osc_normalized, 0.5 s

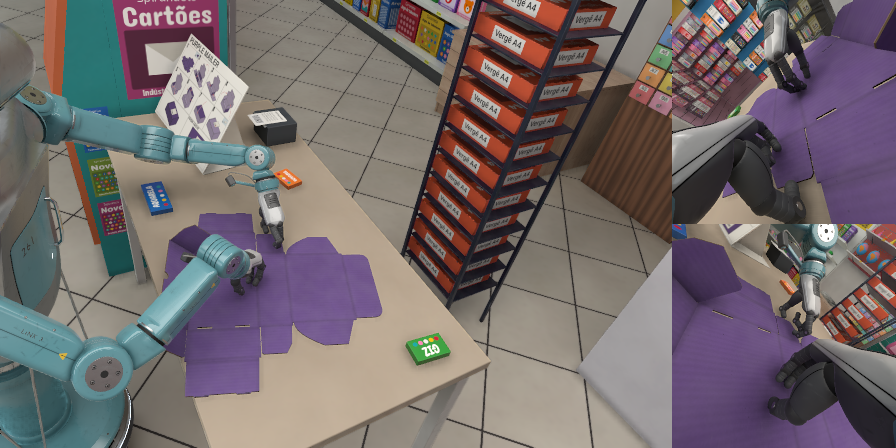R 573 3 17, 1 1 -100, 57 82 2, 24, tips 15 29 123, 21 67 125, 4 69 125. L 638 176 -1, 3 -8 -100, -36 93 -9, 31, tips 15 -15 107, 16 -77 108, 6 -44 74. Base. Camera 566 -792 897, 19 74 -64, 98 -14 13

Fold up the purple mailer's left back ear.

[0.000, 0.000, 0.000, 0.000, 0.000, 0.000, -0.03, 0.005, -0.023, -0.001, -0.004, 0.016, 0.000, 0.002, 0.008, 0.007, -0.002, 0.002, 0.003, 0.000, 0.000, 0.000, 0.42, 0.009, -0.013, -0.004, 0.000, 0.000, 0.000, 0.000, 0.000, 0.000, 0.000, 0.000, 0.000]
